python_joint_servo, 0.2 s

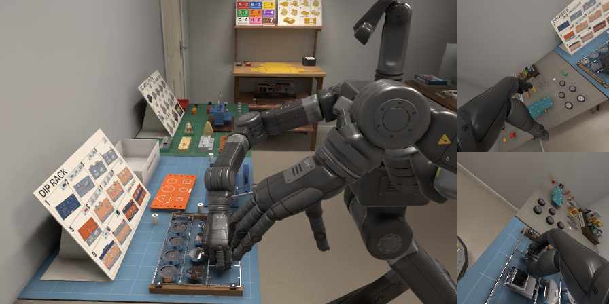R joints 71 9 -91 84 81 -48 -18, 399 142 31, 0 0 -100, 0 100 0, 8, tips 15 35 124, 24 58 125, 7 58 125, -10 41 57, -21 41 52. L joints 64 113 -34 116 106 -74 12, 305 473 370, 0 0 -100, -100 0 0, 96, tips 15 12 123, 21 -106 124, 4 -106 125, -13 -107 122, -28 -104 102. Torso joints 301. Base. Camera 365 869 687, 3 -91 -42, -100 -3 0
right.servo_j([1.242, 0.152, -1.582, 1.468, 1.409, -0.845, -0.317])
right.gripper.move(0.008)
right.move_thumb(0.015, 0.035, 0.124)
right.move_index(0.024, 0.058, 0.125)
right.move_middle(0.007, 0.058, 0.125)
right.move_ring(-0.010, 0.041, 0.057)
right.move_little(-0.021, 0.041, 0.052)
left.servo_j([1.115, 1.978, -0.596, 2.025, 1.853, -1.300, 0.213])
left.gripper.move(0.096)
left.move_thumb(0.015, 0.012, 0.123)
left.move_index(0.021, -0.106, 0.124)
left.move_middle(0.004, -0.106, 0.125)
left.move_ring(-0.013, -0.107, 0.122)
left.move_little(-0.028, -0.104, 0.102)
torso.move(0.301)
base.move(0.000, 0.000, 0.000)

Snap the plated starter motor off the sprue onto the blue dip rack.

right.servo_j([1.249, 0.153, -1.583, 1.472, 1.413, -0.846, -0.313])
right.gripper.move(0.000)
right.move_thumb(0.019, 0.066, 0.110)
right.move_index(0.021, 0.043, 0.119)
right.move_middle(0.005, 0.042, 0.117)
right.move_little(-0.021, 0.041, 0.051)
